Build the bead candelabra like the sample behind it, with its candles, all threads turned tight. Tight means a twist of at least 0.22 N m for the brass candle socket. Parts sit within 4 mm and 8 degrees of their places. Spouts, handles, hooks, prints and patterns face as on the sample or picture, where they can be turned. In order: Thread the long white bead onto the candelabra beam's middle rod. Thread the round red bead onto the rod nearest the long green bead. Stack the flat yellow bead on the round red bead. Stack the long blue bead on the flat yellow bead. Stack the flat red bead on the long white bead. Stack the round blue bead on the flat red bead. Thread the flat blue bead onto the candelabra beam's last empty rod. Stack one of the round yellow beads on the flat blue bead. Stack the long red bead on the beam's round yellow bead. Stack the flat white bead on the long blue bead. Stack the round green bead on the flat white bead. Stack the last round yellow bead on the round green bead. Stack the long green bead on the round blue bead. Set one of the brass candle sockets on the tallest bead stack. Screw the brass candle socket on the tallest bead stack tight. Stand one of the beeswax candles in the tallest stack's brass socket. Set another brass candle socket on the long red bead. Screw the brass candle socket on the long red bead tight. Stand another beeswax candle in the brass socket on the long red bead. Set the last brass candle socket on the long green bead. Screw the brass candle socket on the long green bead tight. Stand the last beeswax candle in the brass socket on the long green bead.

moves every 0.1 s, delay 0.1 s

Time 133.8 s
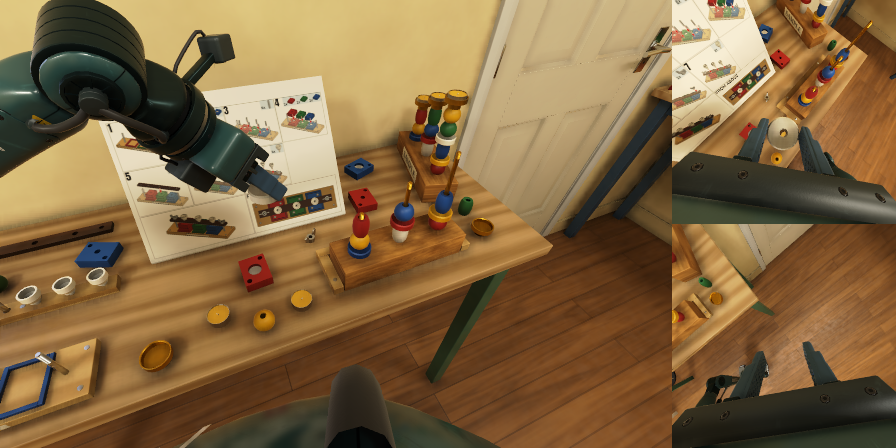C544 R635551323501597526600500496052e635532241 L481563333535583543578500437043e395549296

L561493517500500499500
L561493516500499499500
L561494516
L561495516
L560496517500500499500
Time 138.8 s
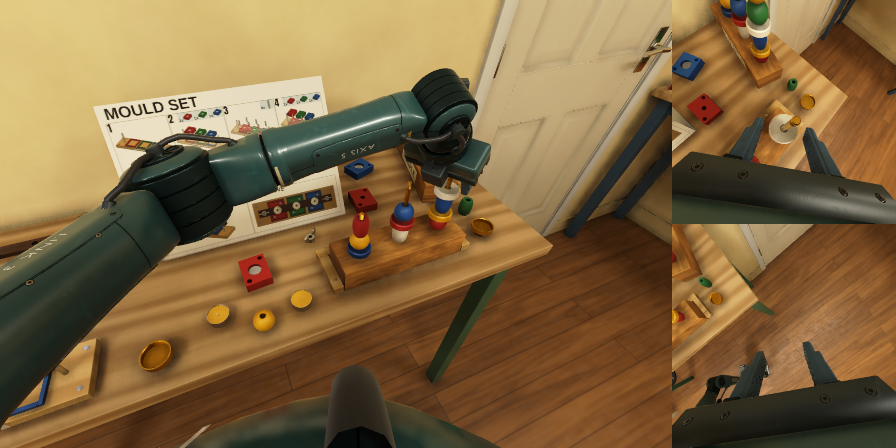C544 R635551323501597526600500496052e635532241 L548582361534583545580500439052e461550312

L459470486500495500500
L452477488500493500500
L446486492499491500500
L442492494499490500500
L440498497499490501500
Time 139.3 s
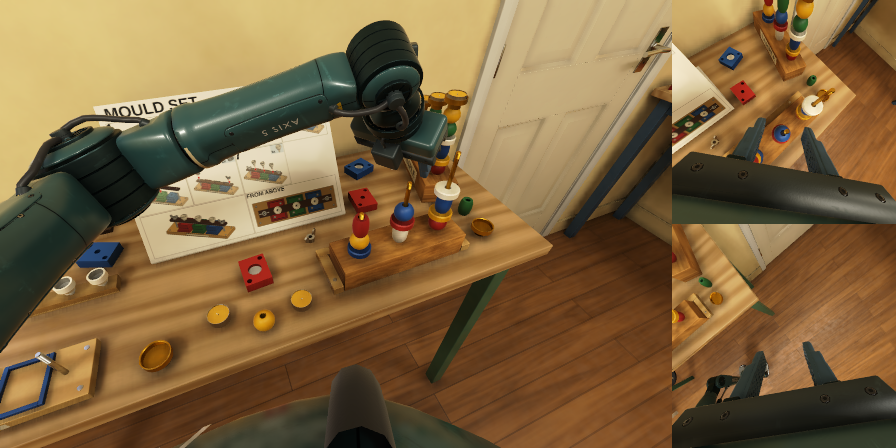C544 R635551323501597526600500496052e635532241 L525570355529583548586500449051e441546314

L439501498500490501500
L439504498500491500500
L440506497500491500500
L440507497499492500500
L441508496499493501500
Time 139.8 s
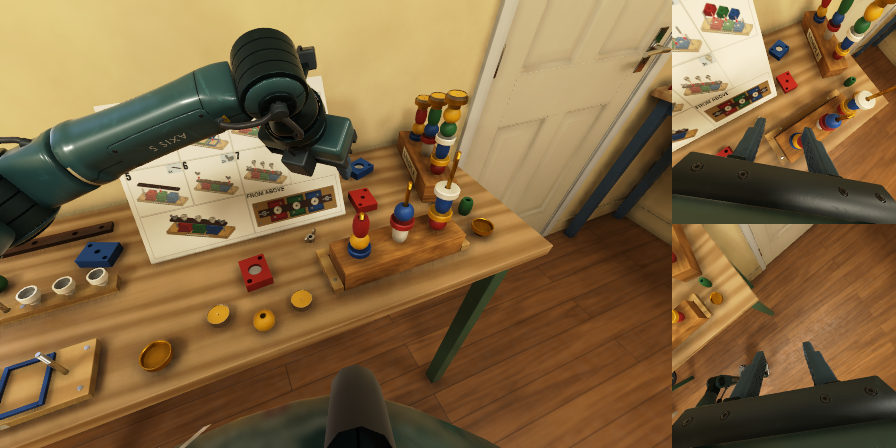C544 R635551323501597526600500496052e636532241 L494571353521582553593500464051e416549308

L441509495500495501500
L442509494500496501500
L442509494500496500500
L442509493500496500500
L442511493
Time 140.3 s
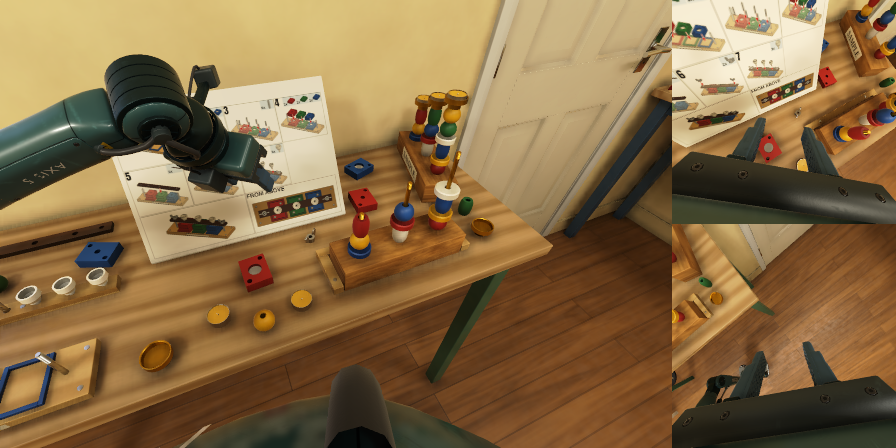C544 R635551323501597526600500496052e635532241 L464576350516583554596500472051e391551292

L443511493500498500500
L443511492
L443511492500499501500
L443512492500498501500
L443512492
